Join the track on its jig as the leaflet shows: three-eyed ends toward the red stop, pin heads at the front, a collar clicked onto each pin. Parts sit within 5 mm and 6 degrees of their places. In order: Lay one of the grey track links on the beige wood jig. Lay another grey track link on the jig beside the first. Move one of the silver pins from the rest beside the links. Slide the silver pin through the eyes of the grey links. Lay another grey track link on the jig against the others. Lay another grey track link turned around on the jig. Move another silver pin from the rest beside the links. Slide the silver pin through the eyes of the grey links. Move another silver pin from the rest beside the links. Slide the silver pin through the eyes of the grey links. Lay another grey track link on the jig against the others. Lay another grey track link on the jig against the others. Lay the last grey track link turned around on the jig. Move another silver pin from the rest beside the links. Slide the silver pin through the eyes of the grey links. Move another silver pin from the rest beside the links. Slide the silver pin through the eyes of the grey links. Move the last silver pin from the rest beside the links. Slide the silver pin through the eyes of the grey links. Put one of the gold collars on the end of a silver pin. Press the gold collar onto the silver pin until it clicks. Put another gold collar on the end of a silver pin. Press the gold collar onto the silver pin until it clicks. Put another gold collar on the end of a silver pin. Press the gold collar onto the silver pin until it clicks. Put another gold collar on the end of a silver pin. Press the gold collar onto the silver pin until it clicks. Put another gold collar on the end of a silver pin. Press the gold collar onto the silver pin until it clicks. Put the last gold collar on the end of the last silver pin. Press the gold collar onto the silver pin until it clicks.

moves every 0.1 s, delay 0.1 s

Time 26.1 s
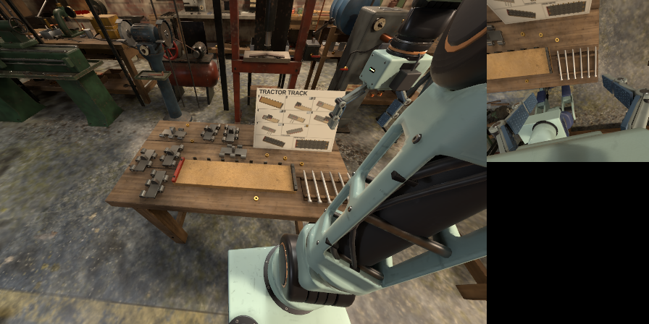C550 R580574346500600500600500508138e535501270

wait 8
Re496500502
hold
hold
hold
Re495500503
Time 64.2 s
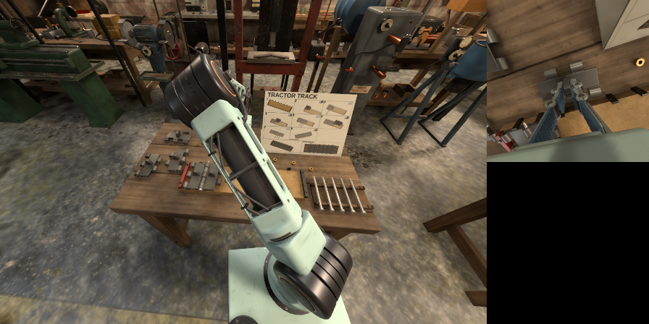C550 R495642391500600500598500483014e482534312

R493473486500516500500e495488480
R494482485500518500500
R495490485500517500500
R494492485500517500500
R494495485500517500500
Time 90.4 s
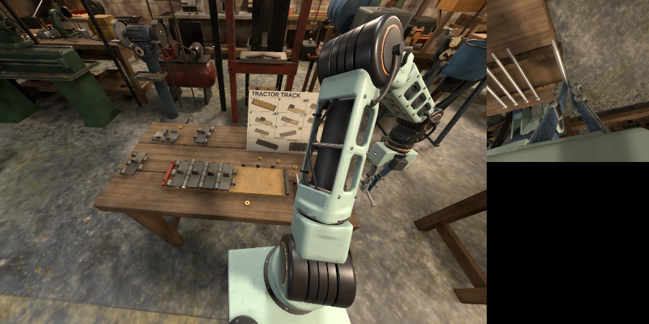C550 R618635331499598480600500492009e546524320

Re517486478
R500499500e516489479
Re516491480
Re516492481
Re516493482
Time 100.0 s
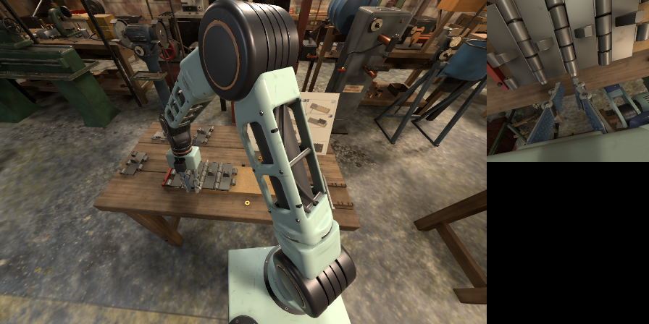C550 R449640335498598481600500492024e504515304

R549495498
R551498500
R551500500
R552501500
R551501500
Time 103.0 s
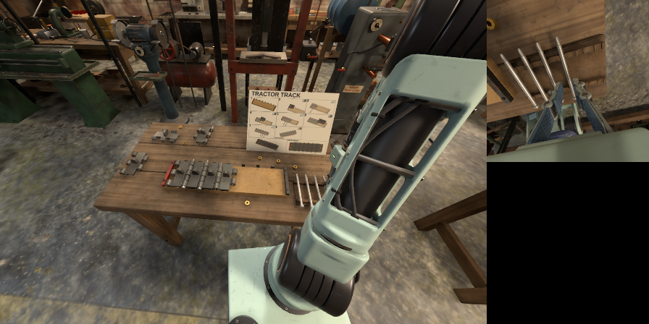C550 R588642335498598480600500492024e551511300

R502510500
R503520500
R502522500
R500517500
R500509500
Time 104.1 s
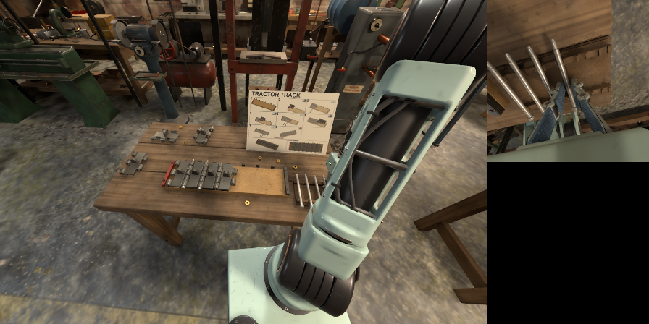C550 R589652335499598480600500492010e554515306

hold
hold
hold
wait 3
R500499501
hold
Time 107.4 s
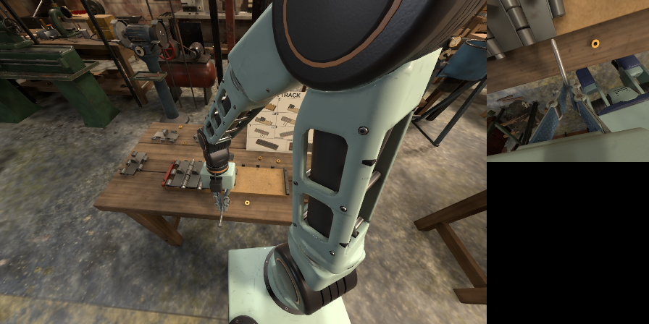C550 R475640314500598480600499492009e516505287

R476506497
R488504499
hold
hold
R500500501
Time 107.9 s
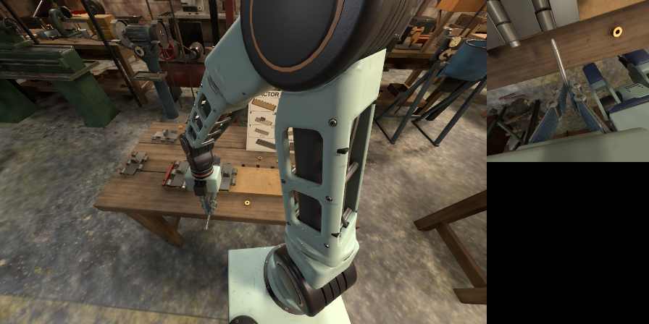C550 R468641313499598480600500492009e513506290

R499502501
R498510501501500500500
R497518503
R498518507
R499511510
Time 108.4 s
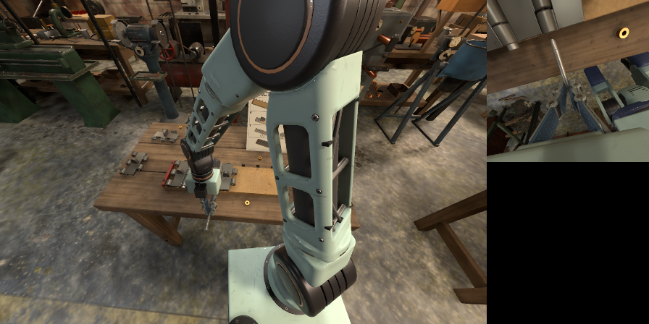C550 R467648314499598480600500492009e510509295

R500504512
R501501514e503503509
R502500517
R502499521
R502499525
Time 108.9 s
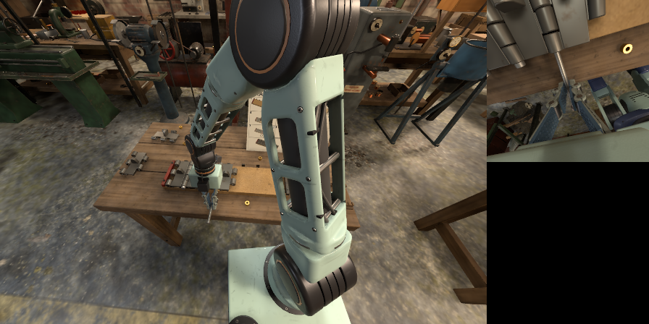C550 R468649323499598480600500492009e510512301

R502500527501500500500
R502500525
R502499521
R501499512
hold
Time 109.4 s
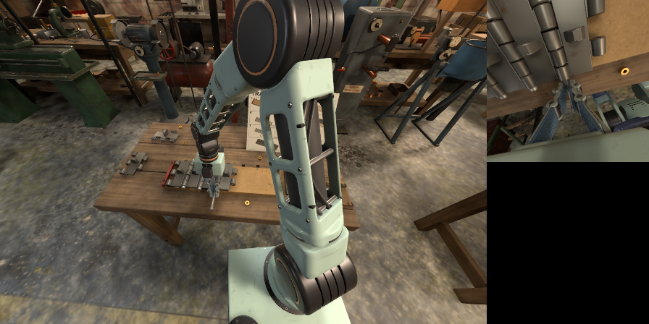C550 R469649335499598480600500492009e510514306

hold
hold
R500500499500500501518
hold
R500499500
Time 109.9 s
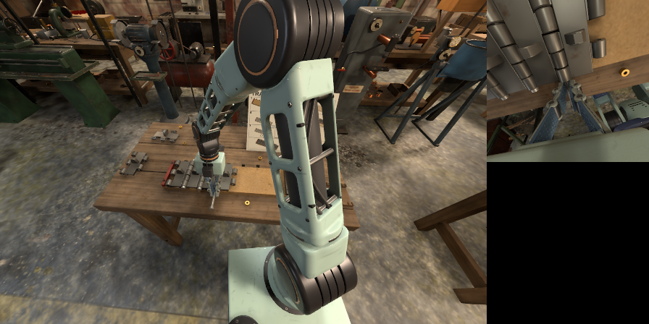C550 R469649335498598481600501492016e511514306

hold
hold
hold
R500500493
R498499479
R497497465
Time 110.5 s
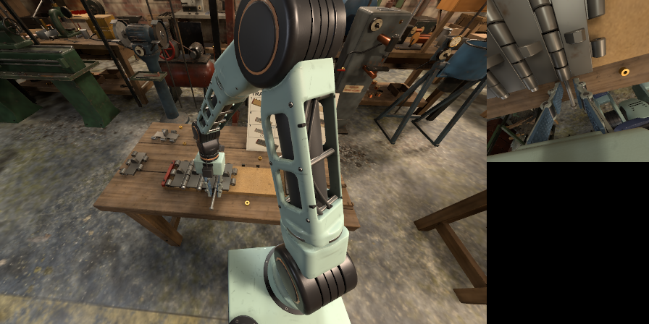C550 R469649332498598481600501492027e511513304

R497496455
R495496459
R491497470500500499500
R488499486
R488500501
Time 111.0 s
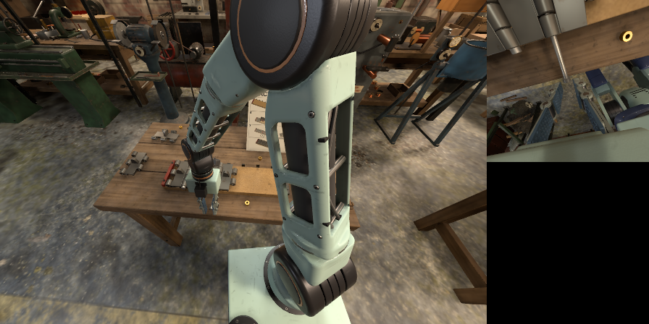C550 R465647313498598481600500492027e509509295

R492500514
R498500522
R501500528500500501500
R502500531
R502500530
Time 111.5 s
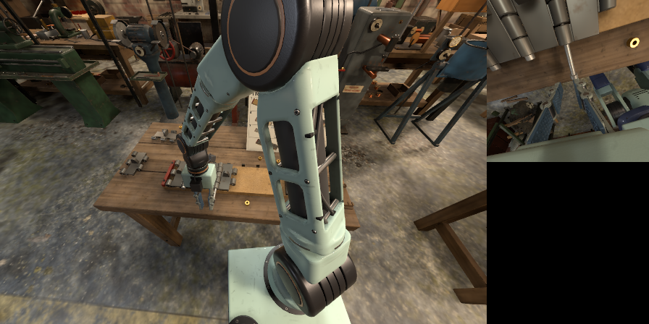C550 R463647323498598481600500492027e508512301

R502500526
R502500521
R502500516
R501500511
hold
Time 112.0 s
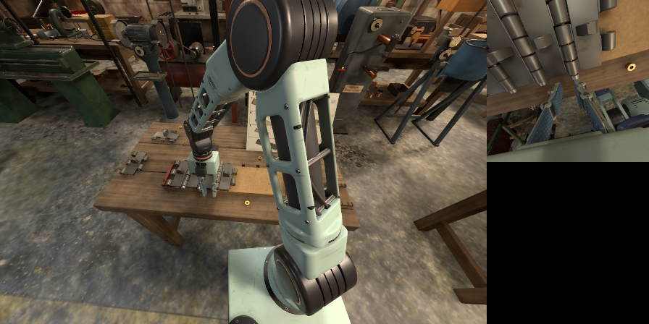C550 R464647335498598481600500492027e508515306

hold
R500491498
R499481495
R499479492
R499484492
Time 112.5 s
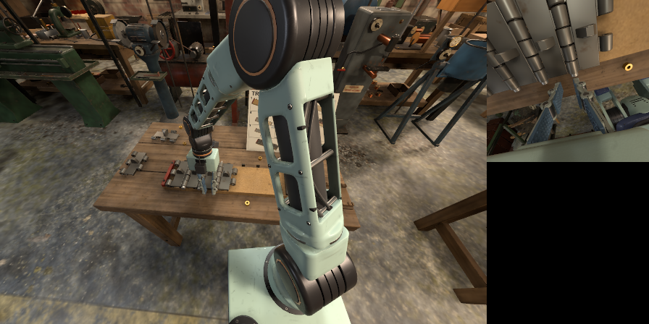C550 R464641334498598481600501492027e510512301

R500491496
R500497499
hold
hold
hold
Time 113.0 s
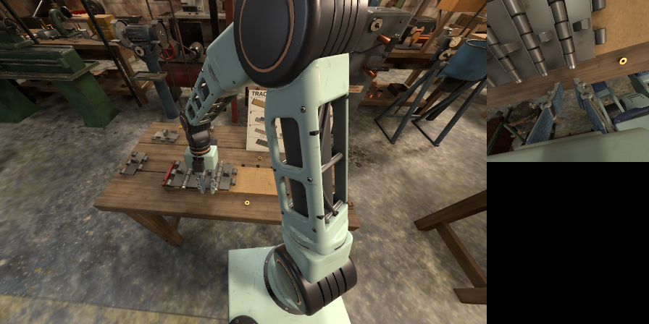C550 R464638332498598481600500492027e511511299

hold
B500502500
B501505500
B502508500
B502512500
B503515500
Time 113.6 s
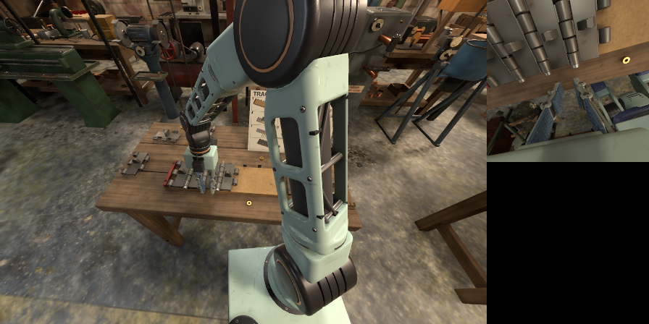C550 R464638332498598481600501492027e511511299

B503518500
B504521500
B504523500
B505526500
B505529500
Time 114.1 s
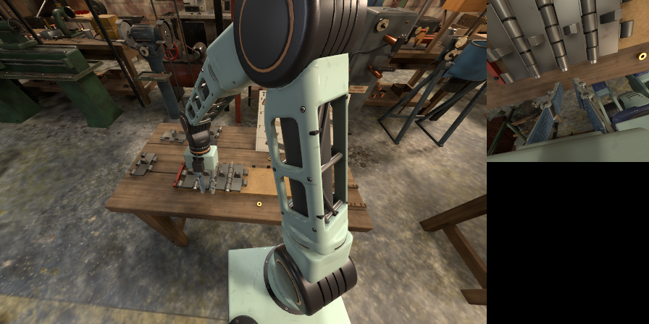C550 R464638332498598481600501492027e511511300

B506531500
B506532501
B506534501
B506536500
B507537500
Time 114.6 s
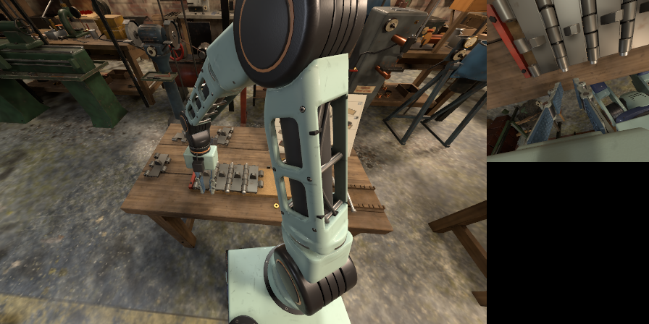C550 R464638332498598481600500492027e511511300

B507537500
B507539500
B507539500
B507538500
B507538500
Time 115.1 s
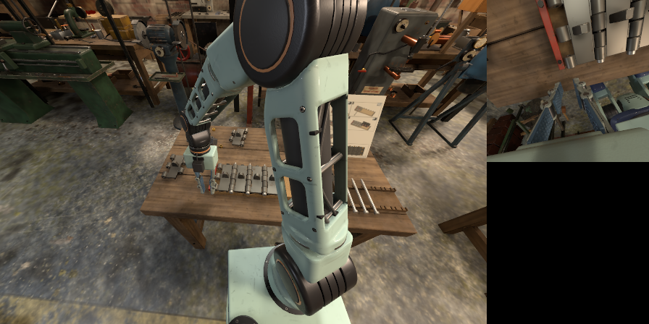C550 R464638332498598481600500492027e511511299

B507538500
B507536500
B507535501
B506534501
B505532500
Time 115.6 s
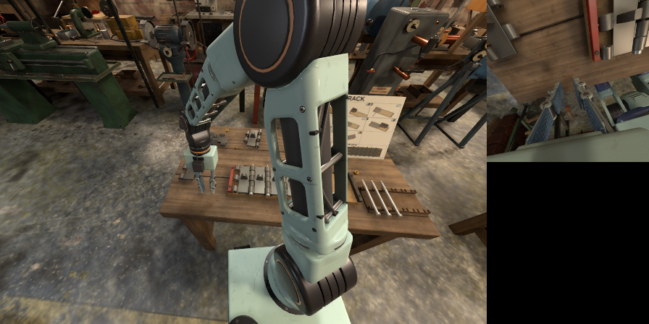C550 R464638332498598481600500492027e511511299

B505529500
B505527500
B505525500
B504522500
B504520500
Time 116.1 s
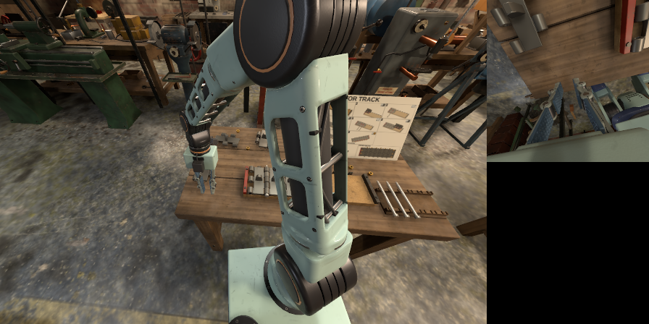C550 R464638332498598481600500492027e511511299

B503516500
B502513500
B502510500
B502507500
hold
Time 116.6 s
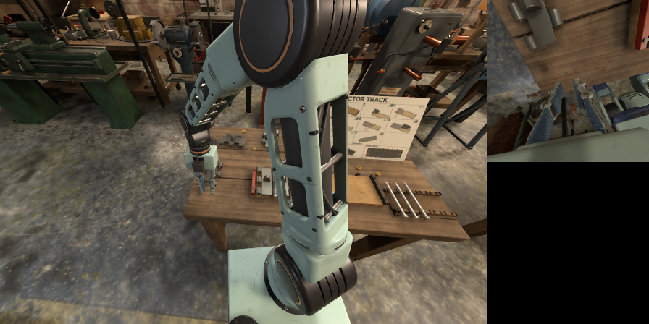C550 R464638332498598481600500492027e511511299

hold
R501500502500500500513
R503500514501501500500
R507499528502501500500
R510499540502501500500
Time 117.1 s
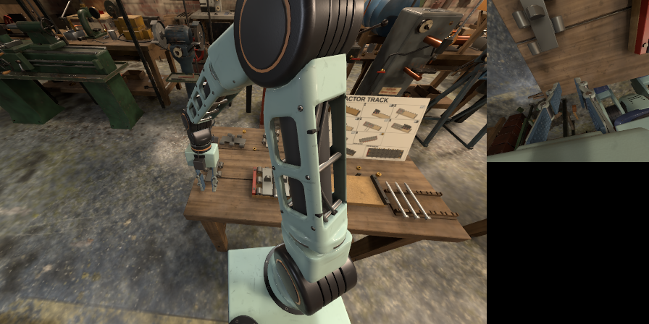C550 R465638339498598482600500491040e511512302

R512499548503502500500
R512499551503502499500
R512499551504502499500
R512499550504502500500
R513499552504502500500
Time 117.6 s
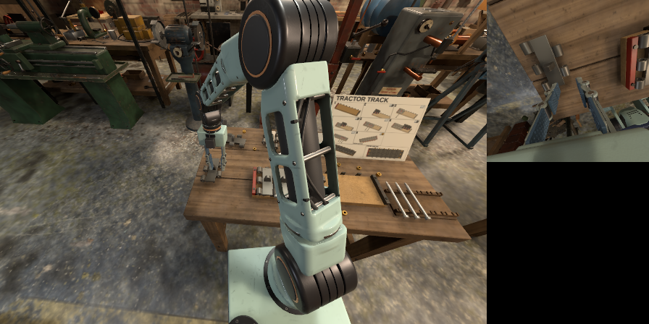C550 R472637366498599488599500487040e512519313

R512499551503502500500
R512499552504502499500
R513499551504502499500
R512499550504501500500
R512499551504502500500
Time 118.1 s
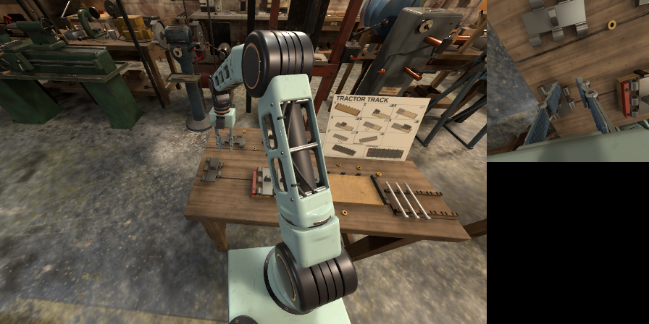C550 R479636394499600493599500484040e512530326

R512499551504502499500
R512501549504502499500
R511503546504502500500
R508506535503501500500
R505508523
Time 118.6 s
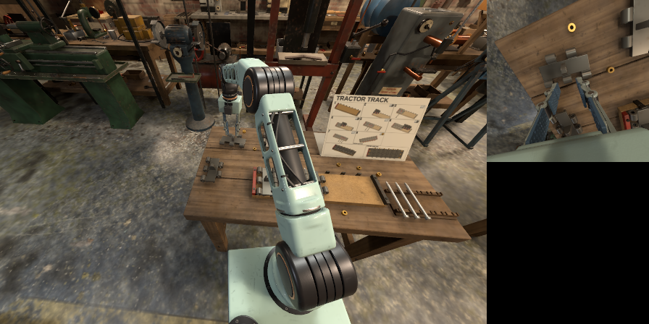C550 R485637419500600498598500481040e511548339

R502506511502500500500
hold
hold
hold
hold
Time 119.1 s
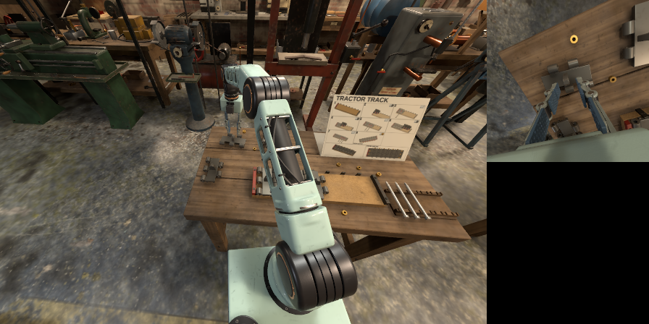C550 R486639422500600500598500481040e511550340

hold
R498510500500501500500
R497519501
R498522501
R499517501
R499515499
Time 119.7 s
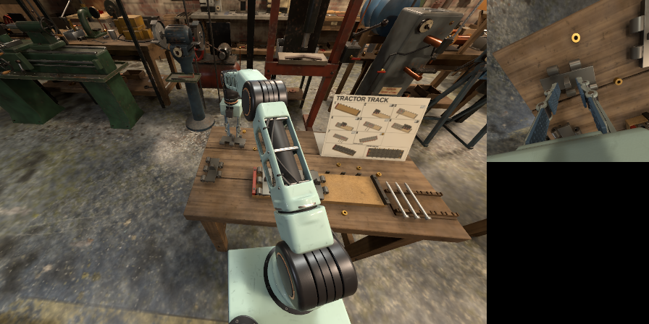C550 R485646422500600500598500480040e510554342

R499514500
R500508500
hold
hold
R500500500500500500460
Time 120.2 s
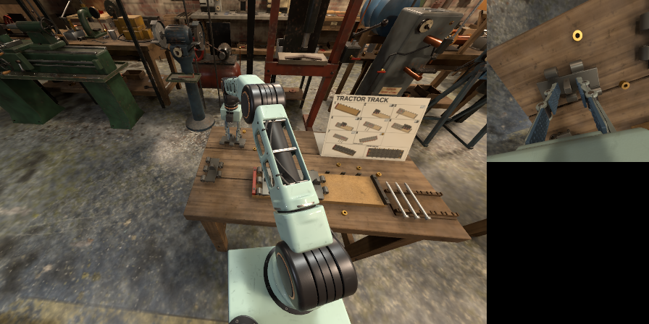C550 R485651422500600500598500480040e510555342

R500500500
hold
hold
hold
hold
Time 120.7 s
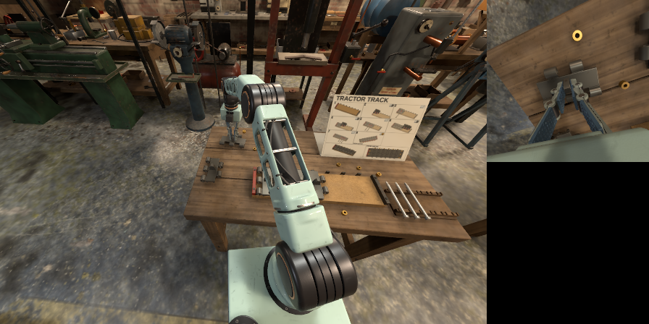C550 R485651422500600500598500480014e510555342

hold
hold
hold
hold
R501485499500501500500
R505472497500503500500
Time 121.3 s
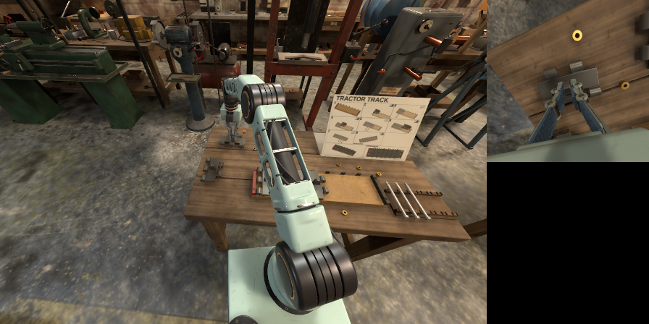C550 R485651422500600500598500480014e510554342

R519465488501507500500
R533469477501511500500
R541477471500515500500
R543484470499516500500
R542489469499516499500
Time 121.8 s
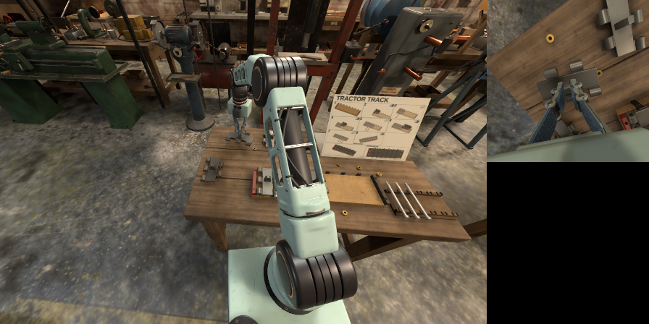C550 R499638412499600501592501461014e519533330

R543489469499516499500
R542488468499516500500
R543489469499516500500
R542489470499516500500
R543489470499515499500
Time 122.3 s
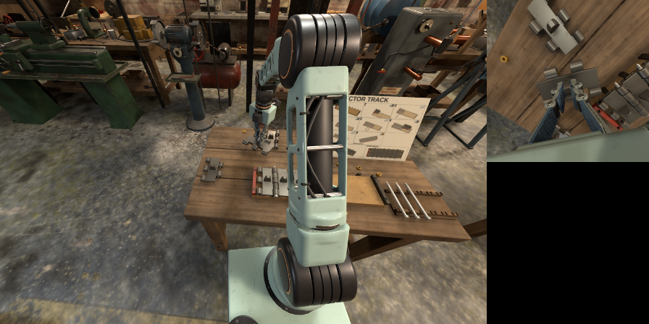C550 R523634395499600501576501435014e528519317

R543489469499515499500
R543490469499516500500
R542490469499516500500
R542490469499516499500
R542489470500516499500
